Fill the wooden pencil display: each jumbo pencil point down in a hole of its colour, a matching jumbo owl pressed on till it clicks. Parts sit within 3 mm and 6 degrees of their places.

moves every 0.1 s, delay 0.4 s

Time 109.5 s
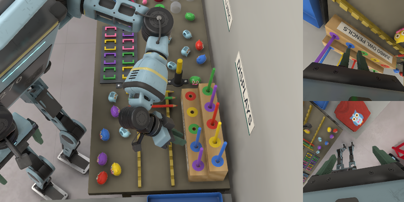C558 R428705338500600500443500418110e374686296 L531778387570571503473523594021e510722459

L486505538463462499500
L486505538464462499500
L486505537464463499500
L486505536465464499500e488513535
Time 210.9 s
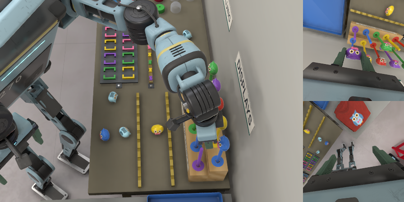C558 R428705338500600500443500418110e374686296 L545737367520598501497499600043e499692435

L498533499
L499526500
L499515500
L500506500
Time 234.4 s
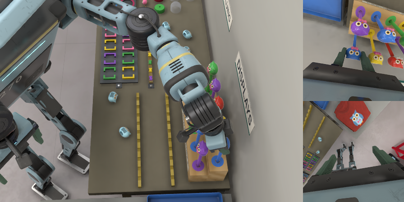C558 R428705338500600500443500418110e374686296 L558747368540592502497499600043e500698435

L499504500
hold
hold
hold
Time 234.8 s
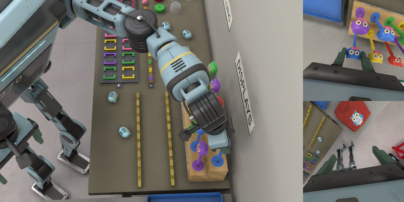C558 R428705338500600500443500418110e374686296 L558747368537593502497499600043e499698433

L500500500500500500512
hold
hold
hold
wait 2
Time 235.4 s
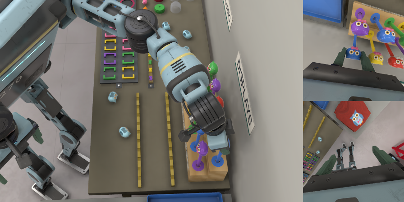C558 R428705338500600500443500418110e374686296 L558748368537593502497499600043e499699433

L500493501
L500482501
L497469500500500500515
L490461499
L482457499
L475460500
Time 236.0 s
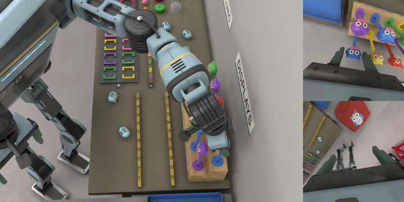C558 R428705338500600500443500418110e374686296 L558747368537593502497499600055e499698433

L474466500
L478475500
L486485500
L494495500
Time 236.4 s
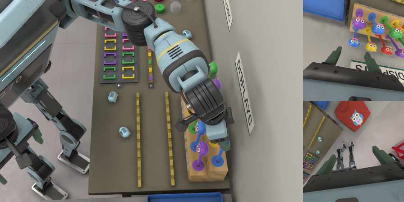C558 R428705338500600500443500418110e374686296 L555733368537593502497499600070e498690434

hold
hold
hold
hold
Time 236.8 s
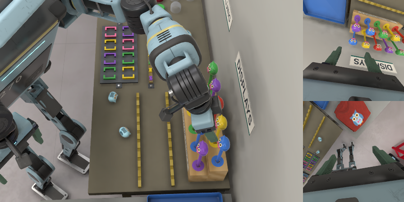C558 R428705338500600500443500418110e374686296 L545719367537593502497499600070e498683437

hold
hold
hold
hold
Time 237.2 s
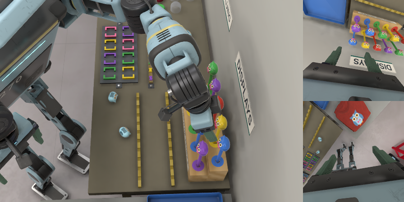C558 R428705338500600500443500418110e374686296 L544719368537593502497499600070e498683437

hold
hold
hold
hold
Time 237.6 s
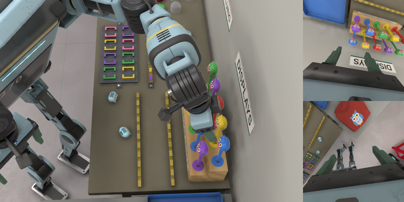C558 R428705338500600500443500418110e374686296 L544719368537593502497499600070e498683437

hold
hold
hold
hold
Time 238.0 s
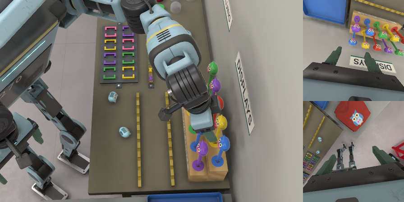C558 R428705338500600500443500418110e374686296 L544719368537593502497499600070e498683437

done
